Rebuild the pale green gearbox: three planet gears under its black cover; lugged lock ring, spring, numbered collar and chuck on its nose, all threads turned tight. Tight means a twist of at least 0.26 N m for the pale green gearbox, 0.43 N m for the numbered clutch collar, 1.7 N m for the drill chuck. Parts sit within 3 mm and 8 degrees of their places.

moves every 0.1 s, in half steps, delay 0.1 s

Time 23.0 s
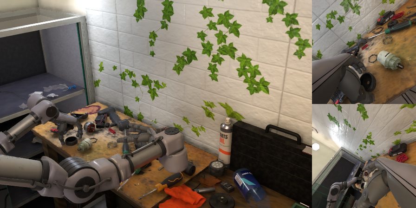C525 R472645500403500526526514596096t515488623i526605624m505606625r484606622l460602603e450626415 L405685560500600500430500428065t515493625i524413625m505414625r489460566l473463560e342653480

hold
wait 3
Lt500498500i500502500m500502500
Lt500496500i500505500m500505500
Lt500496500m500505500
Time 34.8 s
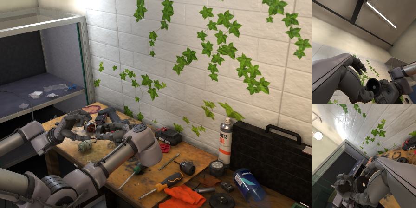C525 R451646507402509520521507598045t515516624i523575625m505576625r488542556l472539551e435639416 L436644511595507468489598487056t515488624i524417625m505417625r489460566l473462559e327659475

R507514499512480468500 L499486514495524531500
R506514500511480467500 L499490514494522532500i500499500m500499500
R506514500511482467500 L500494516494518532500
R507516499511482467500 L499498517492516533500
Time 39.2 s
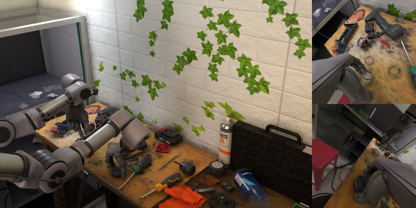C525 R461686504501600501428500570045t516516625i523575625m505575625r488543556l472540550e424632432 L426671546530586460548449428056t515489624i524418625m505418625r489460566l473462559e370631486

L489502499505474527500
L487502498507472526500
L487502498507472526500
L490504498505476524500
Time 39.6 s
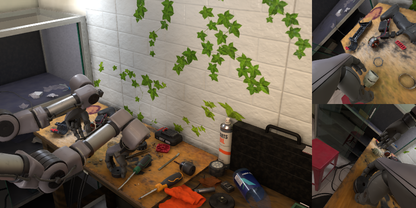C525 R461686504501600501428500570045t516515625i523575625m505575625r488543556l472540550e424633432 L423672546520593469570464439056t515489624i524418625m505418625r489460566l473462559e375625486

L492502499506478522500
L493502498503484516500
L494500500504490510500
L497500500501494504500
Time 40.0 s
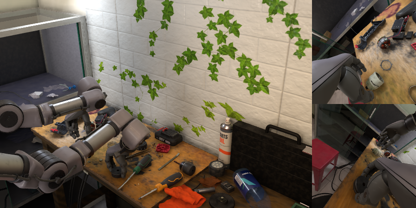C525 R461686504501600501428500570045t515516625i523575625m505576625r488543556l472540550e424633432 L421672546510596475584479450056t515489624i524418625m505418625r489460566l473462559e378618489

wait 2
Rt501521496i499490499m500490498
Rt500507499i500497499m500496499
Rt500499500i500501500m500501500
hold
Ri500501500m500501500
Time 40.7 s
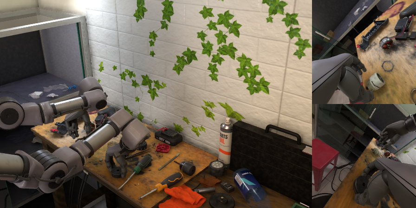C525 R461686504501600501428500570047t515514624i523576625m505576625r488543556l472540550e424633432 L420672546508597476586480452056t515489624i524418625m505418625r489460566l473462559e379617489

Rt500499500i500501500m500501500
Rt500497500i500503500m500503500
Rt500493500i501507500m500508500r500499503l500499503
Rt500489500i501513500m500512500r500498506l501498505
Rt499488500i501514500m500513500r500497507l501497506
Rt499490499i501512500m500510500r500499505l500499505
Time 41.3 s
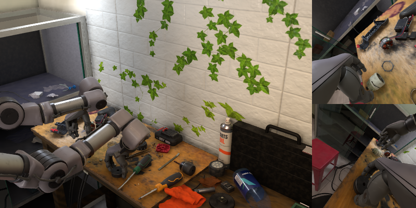C525 R461686504501600501428500570059t516509624i524583625m505584625r488542559l473539553e425632432 L420672546508597476586480452056t515489624i524418625m505418625r489460566l473462559e379617489

Rt500497500m500507501r500500504l500500504
Rt500502500i500501500m500503501r500500503
Rt500509501i500494501m500498501r500500501
Rt501518500i499489501m500493500r500500498l500500498
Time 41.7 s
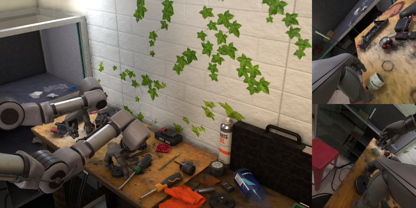C525 R461686503501600501428500570076t515501624i525594625m505590624r489540565l473538559e425633432 L420672546509597476586480452056t515489624i524418625m505418625r489460566l473462559e379617489

Rt501527498i499486500m500488499r500500497
Ri499487500m500489499r500500497l500500497
R497506497t501508500i500494500m500498500r500500497
R499494496t500498500i499494499m500495500r500500497l500500498
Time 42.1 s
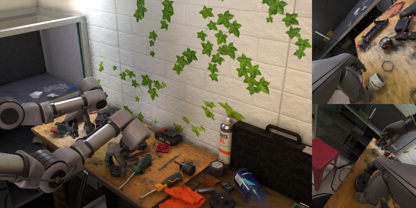C525 R461686504500600501428500570048t515520624i524584626m505582624r489540563l473538557e425632432 L420672546508597476586480452056t515489624i524418625m505418625r489460566l473462559e379617489

R499478496t499493501i500498500m500497501r500500497l500500498
R499452498r500501499l500501499
R498436501t500497500r500500502l500500501
R501432502t500492500i501507500m500508500r500500504l500500503
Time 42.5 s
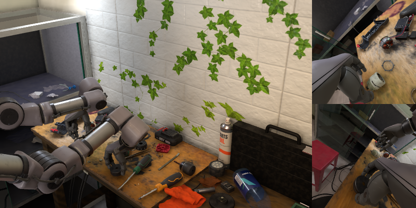C525 R461681503500600500428500570051t515514625i524581625m505580625r489541559l473538554e424633432 L420673546508597476586480452056t515489624i524418625m505418625r489460566l473462559e379617489

R502438499t500497500i500502500m500503500r500499506l500499505
R500450500t500495500i500504500m500505500
R500474500t500496500i500503500m500504500
hold
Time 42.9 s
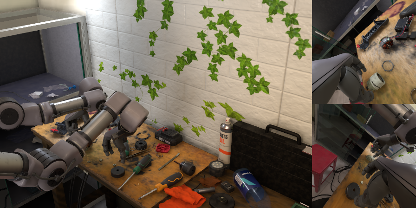C525 R461668503501600501428500570061t515509625i524585626m505584626r489540566l473537559e424631434 L420672546508597476586480452056t515489624i524418625m505418625r489460566l473462559e379617489

hold
R500498500
R500494500
R500492500
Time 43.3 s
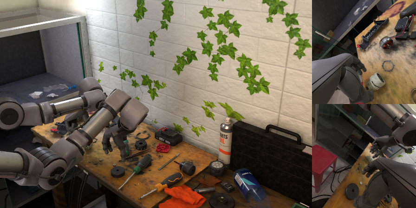C525 R461667503500600500428500570067t515506625i524588626m505588626r489540566l473537560e424631434 L420672546508597476586480452056t515489624i524418625m505418625r489460566l473462559e379617489

R500494500
hold
hold
hold
L500514497
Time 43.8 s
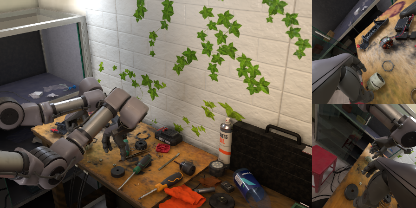C525 R461666503500600500428500570067t515506625i524588626m505588626r489540566l473537560e424631434 L420672546508597476586480452056t515489624i524418625m505418625r489460566l473462559e379617489

L503530495500502500500
L503540492
L502540493500502500500
L502534496
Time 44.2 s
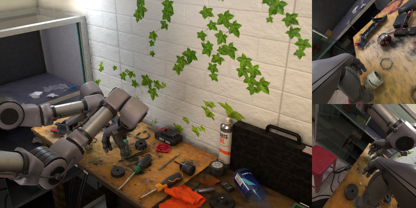C525 R461666503500600500428500570068t515506625i524588626m505588626r489540566l473537560e424631434 L421678545508597476585481451056t515489624i524418625m505418625r489460566l473462559e379617489

L500528497
L500514500
L500504500
hold
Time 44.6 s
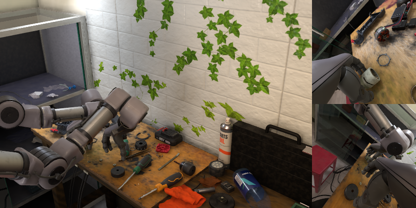C525 R461666503500600500428500570068t515506625i524588626m505588626r489540566l473537560e424631434 L421684544508597475585481451056t515489624i524418625m505418625r489460566l473462559e379616490

hold
Lt500498500i500502500m500502500
Lt500495500i500505500m500505500
Lt500495500m500505500
Lt500495500i500505500m500505500
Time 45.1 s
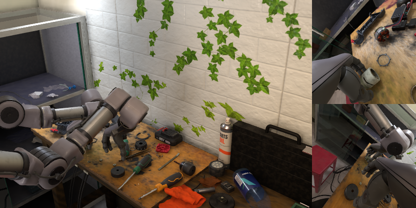C525 R461666503500600500428500570068t515506625i524588626m505588626r489540566l473537560e424631434 L421684544508597476585481451050t515486624i523421625m505421625r489460566l473462559e379616489

Lt500496500i500505500m500505500
Lt500496500i500505500m500505500
Lt500496500i500505500m500505500
Lt500501500i500499500m500505500
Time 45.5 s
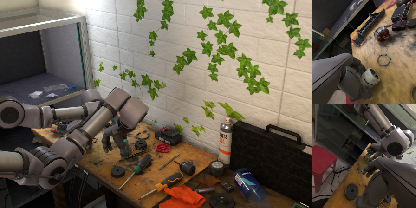C525 R461666503500600500428500570068t515506625i524588626m505588626r489540566l473537560e424631434 L421684544508597476585481451040t515482624i523426626m505428625r489460566l473462559e379616489

Li500499500m500505500
Lm500505500
Lm500505500
Lt500492499i500504499m500503498
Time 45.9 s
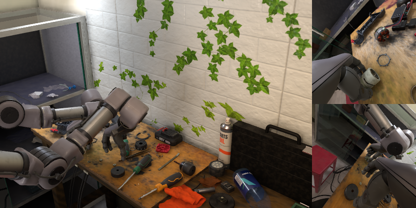C525 R461666503500600500428500570068t515506625i524588626m505588626r489540566l473537560e424631434 L421684544508597476585481451039t515483624i523425626m505433626r489460566l473462559e379616489

Lt501475494i499512497m500510495r500500498l500500498
Lt503461487i498519495m500517492r500500497
Lt504458484i498521495m500520491r500500497l500500497
Li498522494m500521490r500500497
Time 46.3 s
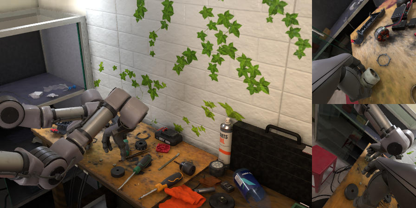C525 R461666503500600500428500570068t515506625i524588626m505588626r489540566l473537560e424631434 L421684544508597475585480451033t514479624i523427625m505434625r489460564l473462557e379616489

Lt505458483r500500497l500500498
Lt506458483m500521491r500500497l500500498
Lr500500497l500500498
hold
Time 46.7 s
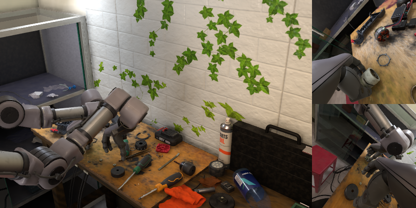C525 R461666503500600500428500570068t515506625i524588626m505588626r489540566l473537560e424631434 L421684544508597475585481451033t514479624i523428625m505435625r489459560l473462555e379616489

Rt500498500i500503500m500495499 Lr500499497l500499498
Rt501492500i501508501m500478490
Rt500487500i501513500m500463472
Rt500486499i501512499m500464460 Lr500499499l500499499
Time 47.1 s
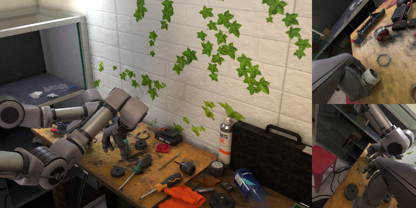C525 R461666503500600500428500570068t515500625i525595626m505572619r489540566l473537560e424631434 L421684544508597475585481451033t514479624i523428625m505435625r488459557l473461552e379616490

Rt500490498i501508498m500480463
hold
hold
Rm500500497
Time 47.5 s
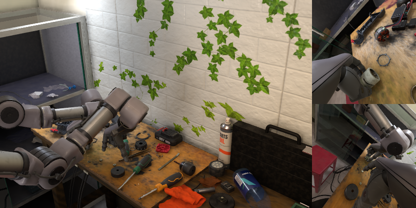C525 R461666503500600500428500570070t515488623i526603625m505544577r489540566l473537560e424631434 L421684544508597475585481451033t514479624i523428625m505435625r488458556l472460552e379616490

Rt500502500i500499500m500500498 L500496500
R505500496498506501500t500505501i499495500 L500482503
R509498489498514501500t500508501i499493500 L501464504
R518498481500522500500t500509501i499494499 L502438509500502497500
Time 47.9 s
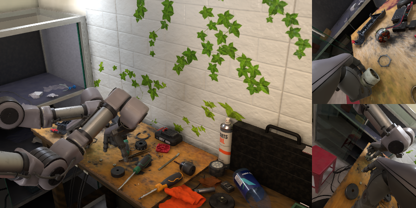C525 R461666503500600500431500572064t515491624i525596627m505544574r489540566l473537560e424631434 L421681545508597475585480451033t514479624i523428625m505435625r488458556l472460552e379616489

R523498477500528500500t500510500i500495498 L506422510502506493500
R527498473500532500500t500510496i500495496 L516430510502514485500
R529498472500536500500t500511491i499493493 L529444509503520476500
R532498470500538500500t500510487i499491489 L533452508503524470500
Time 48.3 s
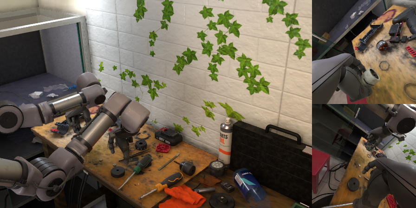C525 R467665497500600500448500585046t515505622i524588624m505543574r489540566l473537560e424636429 L424667547515596476579474445033t514479624i523428625m505435625r488458556l472460552e378619487

R530498468500538500500t500510488i499491487 L536456508505524469500
R530496471500538500500t500510493i499491491 L535458509503522470500
R529498472500538500500t500510497i499491496 L535456509503524470500
R529498472500538500500i499490499 L533456511505524469500t507458483r500499500l500499499
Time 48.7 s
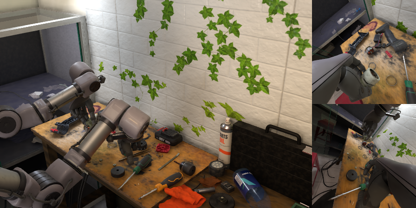C525 R473664491500600500475500597026t515519609i523575610m505543574r489540566l473537560e423642422 L432657549531592475561460431033t514479624i523428625m505435625r488458556l472460552e377622486

R529498472499538498500 L535458509505524469500
R527500473499538498500i499495500 L537460505505524469500
R524500476500538500500t500501500i500496500 L537460502505524469500
R523500477500538500500t500501500 L536464498505522469500
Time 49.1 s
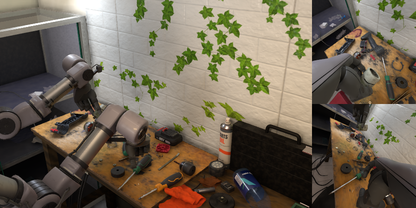C525 R479664485500600500504500600016t515524609i523566609m505543574r489540566l473537560e422646417 L440648550547583471536452420033t517479624i523428625m505436625r488457556l472460551e376624486

R523498477500538500500t500503500 L536466495503522470500
R521500479499538498500t500504500 L537466491503524470500
R523500480499538498500t500503499i500497499m500500499r500500499l500500499 L539466487505524469500
R520502483500538500500t500500499i500500501m500501500r500501500l500501500 L538472483505522469500
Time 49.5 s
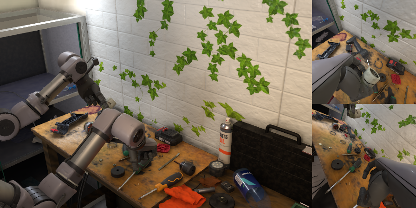C525 R484664480500600500532500595011t515527609i522564609m505543574r489540566l473537560e420648414 L449640548558573464511449415033t517479624i523428625m505436625r488457556l472460551e375625486

R518502481500538500500t500500499i500499500m500500501l500501500 L540474476504524468500t504458483m500519492
R515502484500538497500t500501501i500502501m500500501l500500501 L542476472503524470500
R515502487499538498500t500501501i500501500 L542476469505524469500
R514502488500538500500r500499500 L543478465505524469500
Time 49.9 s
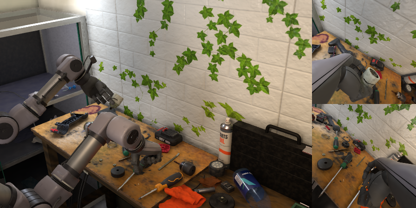C525 R488665476500600500558500582010t516528608i522563610m505544575r489541566l473538560e417650414 L458634542566560455484453413033t516479624i523428625m505435625r488457556l472460551e374627485

R514502488500538500500 L544482459503524470500
R511504488499538498500 L544482453503524470500
R511504491499538498500 L544484451502524469500
R511506491500538500500 L545486448504522468500
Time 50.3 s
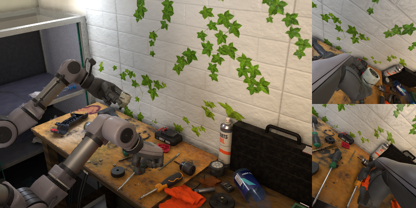C525 R491665474500600500579500562010t516529609i522564610m505544575r489540566l473538560e413650415 L468629533569546444459462417033t516479624i523428625m505435625r488457556l472460551e374629482

R509504492500538500500 L546490446505522469500
R508504493499538498500 L546490444503524470500
R507504496499538498500 L546488444503524470500
R504506499500538500500 L546486446503522470500
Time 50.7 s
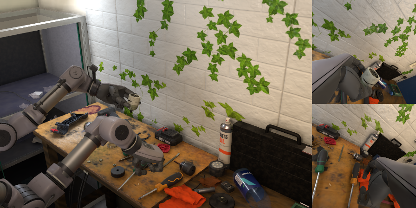C525 R493666472500600500593500536010t516529609i522564610m505544575r489540566l473538560e411649418 L478626520567532433437477426033t516479624i523428625m505435625r488457556l472460551e375630478

R503506497500538500500 L546486446503522470500
R502508496500538500500 L543488446503522473500t504458483m500520491
R502508499500536500500 L537490454503518476500
R500508500500538500500 L529494467503514482500
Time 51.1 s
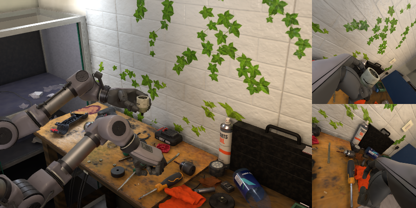C525 R493668471500600500600500509010t516529609i522564610m505544575r489540566l473538560e409648421 L488623508561521423423493437033t515479624i523428625m505435625r488457556l472460551e377628477

R501506502500538500500 L518496481501510489500
R501506502500538500500 L508498493500504494500
R500508500500538500500 L502498499
R500508500500534500500
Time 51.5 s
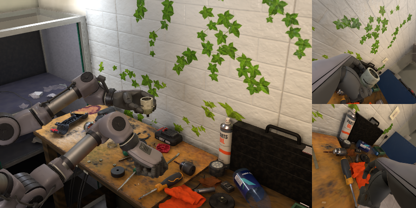C525 R493669472500600501598500480010t516529609i522564610m505544575r489540566l473538560e410645425 L491622504558517420419500441033t515479624i523428625m505435625r488457556l472460551e379625479

R500506500498530501500
R501502502498522501500
R501502502500514500500
R500502500500508500500
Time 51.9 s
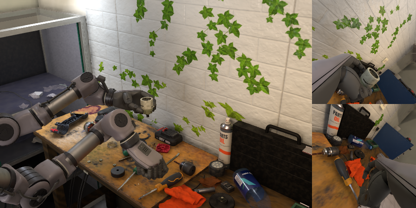C525 R493670472500600500592500461010t516529609i522564610m505544575r489540566l473538560e412642427 L491622504558517420419500441033t515479624i523428625m505435625r488457556l472460551e379625478

hold
hold
hold
B500503500
B501512500
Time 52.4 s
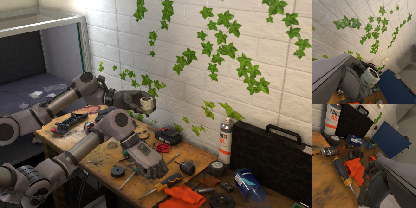C525 R493670472500600500591500459010t516529609i522564610m505544575r489540566l473538560e413642428 L491623504558517420419500441033t515479624i523428625m505435625r488457556l472460551e379625478

B503526500
B504539500
B505549500
B506557500
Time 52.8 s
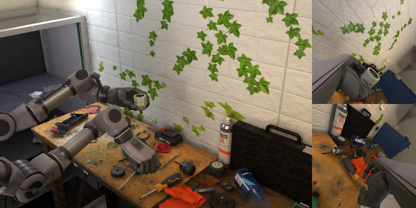C525 R485670481500600500591500459010t516529609i522564610m505544575r489540566l473538560e406642435 L483622514558517420419500441033t515479624i523428625m505435625r488457556l472460551e372625486

B507561499
B507561499
B507559500
B506553500
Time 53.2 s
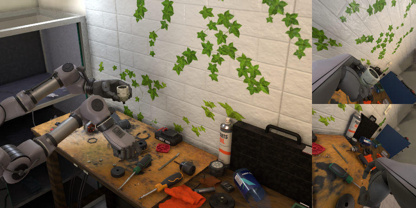C525 R469670501500600500591500459010t516529609i522564610m505544575r489540566l473538560e390642455 L466623534558517420419500441033t515479624i523428625m505435625r488457556l472460551e356625506

B505545500
B503534500
B502520500
hold
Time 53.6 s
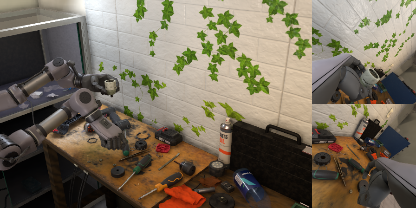C525 R456671516500600500591500459010t516529609i522564610m505544575r489540566l473538560e377642471 L454623549558517420419500441033t515479624i523428625m505435625r488457556l472460551e343625521

hold
hold
hold
hold
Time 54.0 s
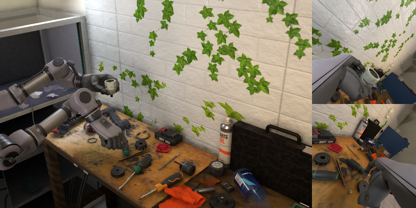C525 R457670515500600500591500459010t516529609i522564610m505544575r489540566l473538560e376642472 L455622548558517420419500441033t515479624i523428625m505435625r488457556l472460551e342625523

hold
hold
R502502499
R500514500
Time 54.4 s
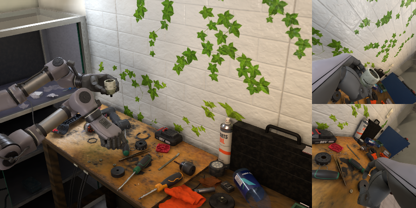C525 R457670516500600500591500459010t516529609i522564610m505544575r489540566l473538560e376642472 L454623548558517420419500441033t515479624i523428625m505435625r488457556l472460551e342625523

R498530501 Lt506458483
R498548501
R498560501
R500558500
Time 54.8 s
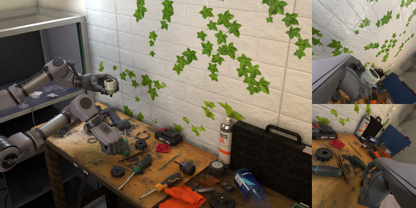C525 R456678516500600500591500459010t516529609i522564610m505544575r489540566l473538560e376643471 L454623548558517420419500441033t515479624i523428625m505435625r488457556l472460551e342625523

R500550500
R501538502
R500528500
R500514500
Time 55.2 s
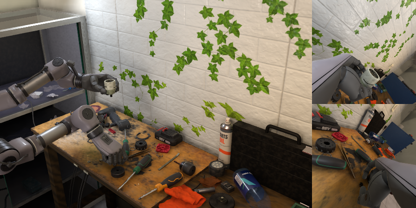C525 R456688516500600500591500459010t516529609i522564610m505544575r489540566l473538560e375644469 L454623548558517420419500441033t515479624i523428625m505435625r488457556l472460551e342625523

R500504500
hold
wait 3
Rt500504500i500496500
Rt500505500i500495500
